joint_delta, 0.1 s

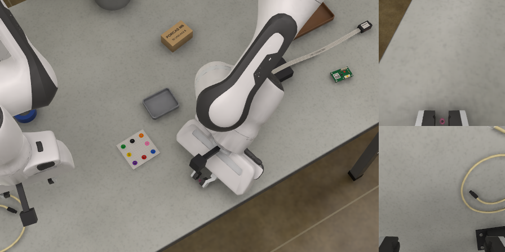R joints -1 -12 -14 164 -3 26 -175, 413 -445 154, 4 2 -100, -29 -96 -3, 80. L joints 2 65 50 101 64 -4 54, 559 -120 17, 12 -72 -69, -99 -17 0, 12. Camera 913 -440 1248, -35 27 -90, 59 81 2

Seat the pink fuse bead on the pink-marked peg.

L500501501500500499499497
